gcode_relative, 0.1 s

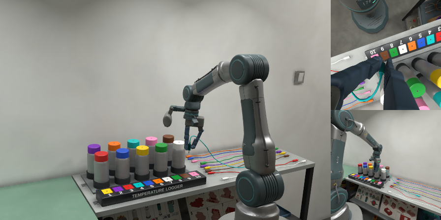R 467 -94 186, -1 8 -100, 76 65 5, 11. Base. Camera -544 979 691, 72 -66 -22, -67 -74 3

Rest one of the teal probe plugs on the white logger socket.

G91 G1 X2.8 Y15.1 Z-5.4 A-3.0 B-2.5 C4.7 S0.0
